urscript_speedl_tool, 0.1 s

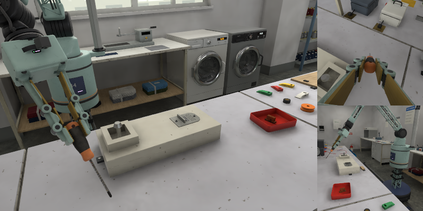R -217 276 432, 46 77 -44, -70 1 -72, 31. Camera 461, -2 45 89, 100 5 0

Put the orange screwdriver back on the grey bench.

speedl(in_tool([-0.047, 0.022, 0.058, 0.00, 0.00, 0.00]), a=5)
rq_move(255)
